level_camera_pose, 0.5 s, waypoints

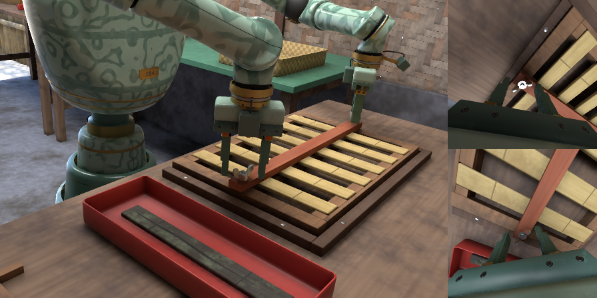R 56 329 673, 0 100 0, 100 0 -3, 52. L 347 327 1014, -1 100 1, -27 0 -96, 52. Base. Camera 392, 3 40 92, 100 -7 0
R514582418500600500600500497052 L587582503499600501473500404052 B500500500

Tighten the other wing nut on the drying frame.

R514582418500600500541500591052 L587582503499600501579501438052
